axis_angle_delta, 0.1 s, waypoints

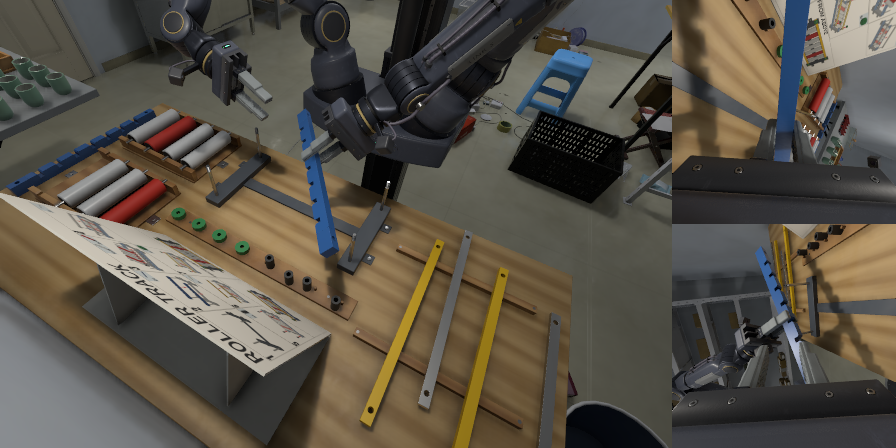R 436 -120 1026, 10 93 -35, -4 -35 -94, 37. L 457 11 966, 50 -58 -64, 40 -51 77, 18. Camera 878 279 1372, -57 -27 -77, -50 86 7

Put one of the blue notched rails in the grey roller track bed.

right position: 0.3 0.3 -0.2; rotation: 0.93 -0.16 0.34 2.6
left position: -0.5 -0.1 0.5; rotation: -0.64 -0.44 -0.63 5.3; gripper: 0.0
